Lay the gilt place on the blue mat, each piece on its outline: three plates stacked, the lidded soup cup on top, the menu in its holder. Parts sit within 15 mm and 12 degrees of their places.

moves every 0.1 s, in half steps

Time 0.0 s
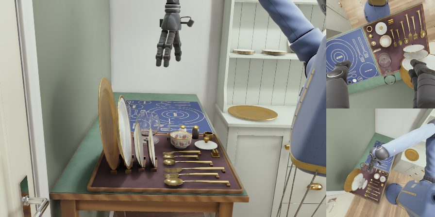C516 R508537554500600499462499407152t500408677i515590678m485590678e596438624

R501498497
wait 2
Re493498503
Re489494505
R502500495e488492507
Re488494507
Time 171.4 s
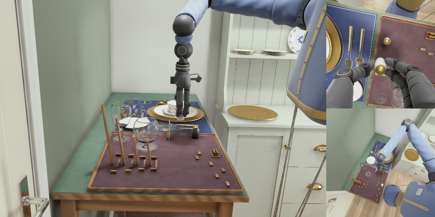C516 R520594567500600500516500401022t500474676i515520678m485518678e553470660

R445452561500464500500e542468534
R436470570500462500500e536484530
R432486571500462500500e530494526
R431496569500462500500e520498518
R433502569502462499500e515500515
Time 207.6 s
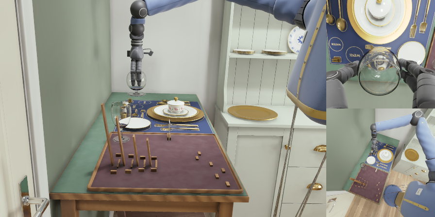C516 R467579648500600500501500400097t500436676i515555678m485556678e568455669

R482532598e496546510
R484538597
R484542593e488566507
R484550587e484570502
R489562578e478562494
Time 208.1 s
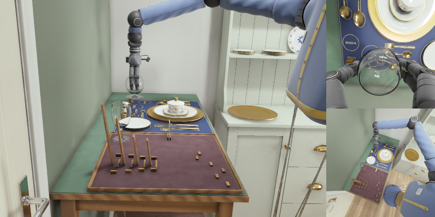C516 R462591675500600500501500400097t500436676i515555678m485556678e566468672

R492564553e476558490
R496562528e482564494
R500544506e488556496
R504526498e489534494
R502508495
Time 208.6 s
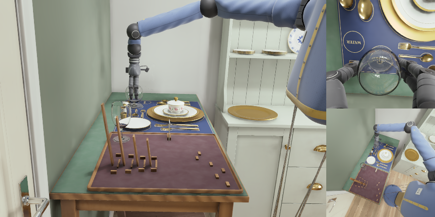C516 R461606683500600500501500400097t500436676i515555678m485556678e564480672

hold
hold
hold
R501496497
hold
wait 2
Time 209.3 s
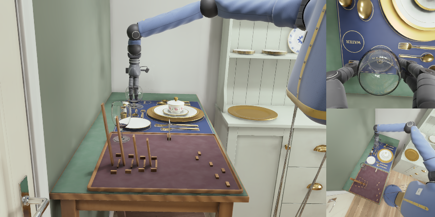C516 R461606683500600501501501400096t500436676i515555678m485556678e564480672

R503496497500502500500t500511501i500492500m500491500
R502498495t500505500i500497500m500496500
Rt500499500i500501500m500501500
R503494497t500498500i500502500m500502500
R502482499t500497500i500503500m500503500
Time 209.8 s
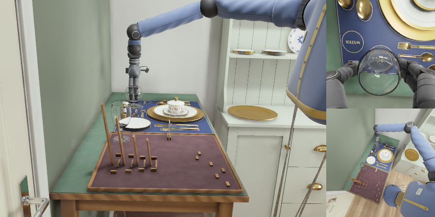C516 R461606683500600501500501400101t500434676i515556678m485557678e564480672

R502466499t500496500i500504500m500504500
R503444497500498500500t500492500i500513500m500512500
R505430496t500491500i500516500m500514500
R502422495t500495500i500512500
R503426492
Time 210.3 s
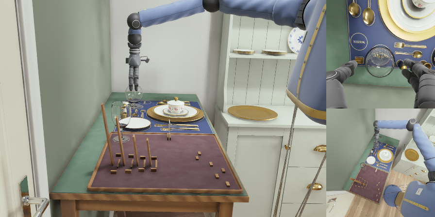C516 R461590683499600501501501400124t500425676i515572678m485572678e566473673

R507444484
R509466481e498484494
R507484486
hold
hold
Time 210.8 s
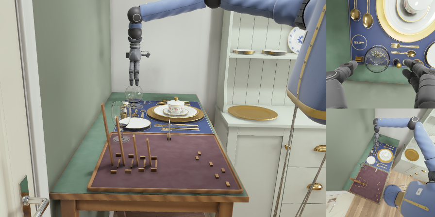C516 R462584680500600500501500400124t500426676i515572678m485572678e568468673

R503496497
hold
hold
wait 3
R503494497
hold
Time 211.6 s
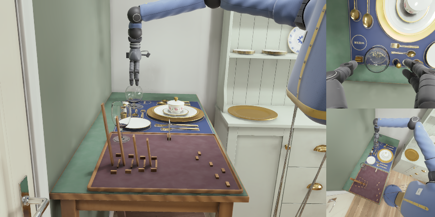C516 R462584680500600500501500400124t500426676i515572678m485572678e568468673

hold
hold
R511498478500494500500t500512500i500492500m500491500
R518500456500488500500t500516500i500488500m500487500
R530500431499478498500t500514500i500488500m500487500
R538500413500470496500t500506500i500488500m500487500
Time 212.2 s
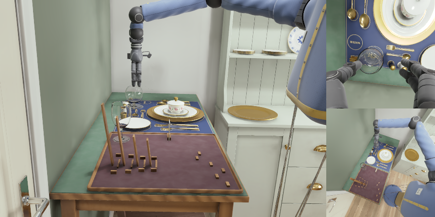C516 R465584672500600500511500401100t500439676i515562678m485561678e570467675

R542504403500466496500i500488500m500487500e498490496
R543506400500466496500t500502500i500488500m500487500
R542504403500466496500t500505500i500488500m500488500
R539502406500464496500t500509500i500488500m500488500
R540504408500464496500t500509500i500488500m500488500
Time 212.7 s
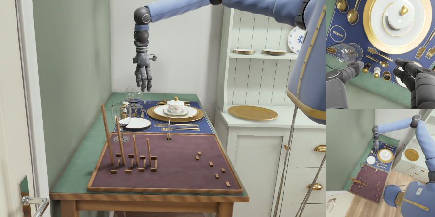C516 R475586646503600503542501409078t500444677i515545678m485544678e571464674

R539504406500464496500t500511500i500488500m500488500e480492482
R539504406500464496500t500512500i500488500m500488500e476490478
R538502409500464496500t500512500i500488500m500488500e476492478
R540504408502466495500t500512500i500488500m500488500
R538502409503464497500t500512500i500495500m500495500
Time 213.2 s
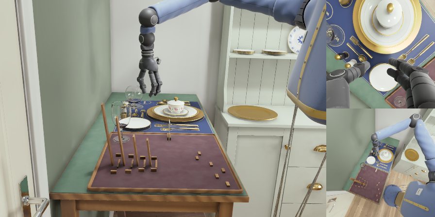C516 R485588621505600506570501428043t500461677i515528678m485526678e565460669

R538504409501464497500t500512500i500495500m500495500
R540504408501464497500t500512500i500496500e467496466
R540504408503466497500t500501499i500496499m500497499e462492460
R538502409503466497500t500502500i500498500m500499500e461492458
R539504406503464497500t500502500i500498500m500499500e460494456
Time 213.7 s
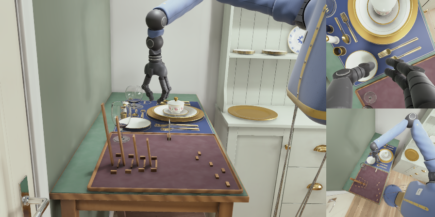C516 R495590597505599511590501456027t500472676i515522678m485521677e555457659

R541506405504464498500t500508499i500496499m500496499e459496454
R541508405502466499500t500501500i500499500m500501500e456502447
R542510403501466497500t500503499i500498499m500498499e454502441
R542514403504466498500t500499501i500502501m500502501
R538516409504468498500
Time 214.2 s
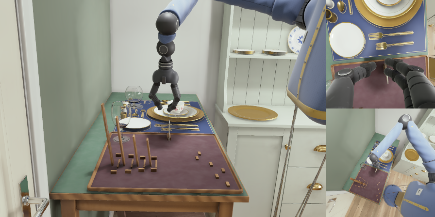C516 R505593571501599516599501488020t500477676i515520677m485520677e542456643

R529520429502474499500
R520520455500484500500i500501500
R511514480500492500500
hold
hold
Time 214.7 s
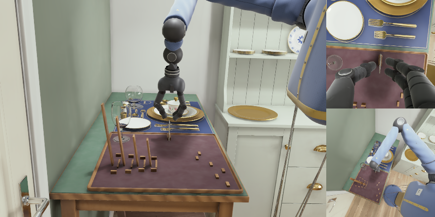C516 R509597561499598517600500502022t500477677i515522678m485522678e536459634

hold
R502496495
hold
hold
hold
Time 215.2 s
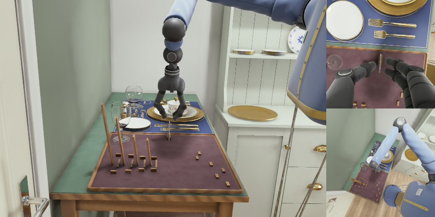C516 R509597560499599517600500502022t500477677i515522678m485522678e536459634

hold
hold
R501498497
R502500499
hold
R501498497
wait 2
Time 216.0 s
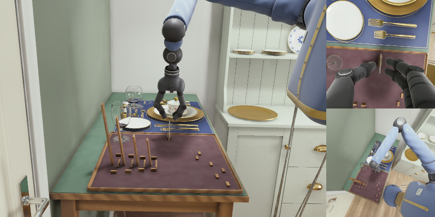C516 R509598560499599517600500501022t500477677i515522678m485522678e536459634

R503514497t500506500i500495500m500495500
R504532498500502500500
R502538499t500506500i500495500m500495500e492528497
R499530498t500506500i500495500m500495500
R503520497t500506500i500495500m500495500
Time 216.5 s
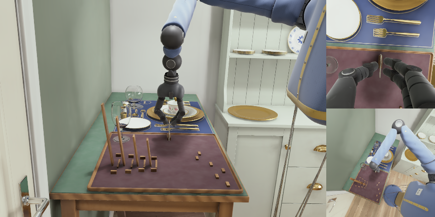C516 R509605561500599517600500501010t500483677i515516678m485516678e534464633

R503510497t500506500i500495500m500495500
Rt500506500i500495500m500495500
Rt500505500i500495500m500495500
Rt500501500i500495500m500494500
Rt500503498i500498499m500498499
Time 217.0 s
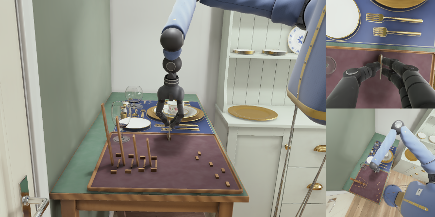C516 R509606561500599517600500501000t500489678i515511679m485511679e534465633

Rt500506497i500497498m500496498
Rm500498498
Rt500508497i500496498m500495498
Ri500495498
R503496497
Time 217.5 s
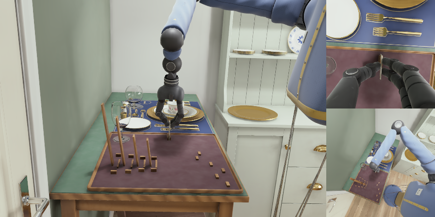C516 R509607561500599517600500501000t500490677i515511678m485511678e534465633

R503488497
R503476497
R502464499
R502458499
R501462497
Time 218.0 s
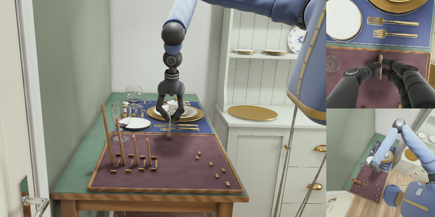C516 R509600561499599517600500501000t500490677i515511678m485511678e536461634

R501472497
R501484497
hold
hold
hold
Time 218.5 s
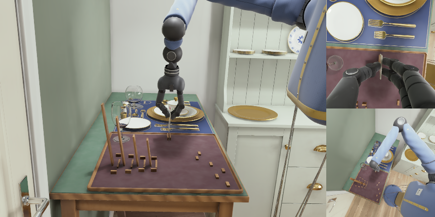C516 R509597561500599517600500501000t500490677i515511678m485511678e536459635

R495492515e509492511
R486486538
R475480565499500498500
R467476583
R465474592
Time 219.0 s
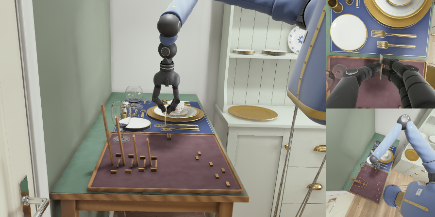C516 R504593574501599517600499501000t500490677i515511678m485511678e543456644

R464474595502498499500e547484556
R463472593e544484549
R461470590e543488547
R464474591e540494544
R465474592e538494539
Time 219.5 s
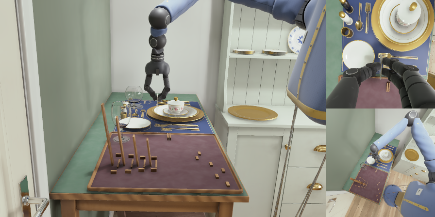C516 R494587600501599517600499502000t500490677i515511678m485511678e556452657

R463472593502498499500e537496537
R463472593e532498530
R463472593e527496523
R463472593502500499500e524496521
R463472593e518498517
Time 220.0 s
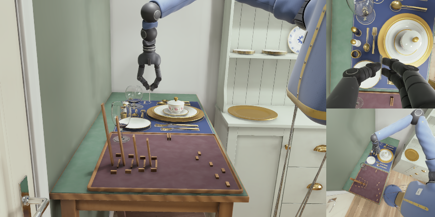C516 R484580627502599517600497502000t500490677i515511678m485511678e565450665

R462472591e513498512
R464472591e510500509
R463472593502498499500e507502506
R463472593e501504502
R463472593e495504498
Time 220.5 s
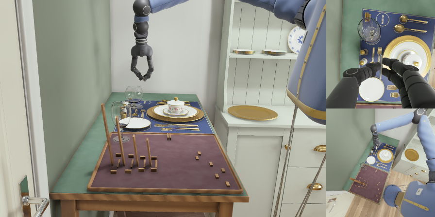C516 R473573654503599517600496503000t500490677i515511678m485511678e568449668

R464474591e491502493
R462472591
R462474591502498499500
R461478594
R461490594
